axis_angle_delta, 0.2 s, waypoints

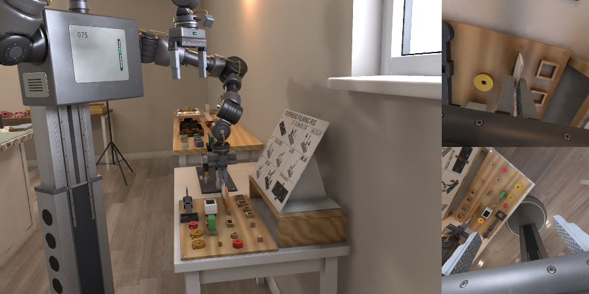R 456 28 508, 0 0 -100, 0 -100 0, 110. L 327 372 83, 0 1 -100, 77 63 0, 6. Base. Camera 1091 -810 512, -53 82 -20, 84 54 -4

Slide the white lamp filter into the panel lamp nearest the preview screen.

right position: 0.0 0.0 0.0
left position: 0.0 0.0 0.0; rotation: -0.58 0.12 0.81 0.8; gripper: 0.0
base: 0.0 0.0 0.0
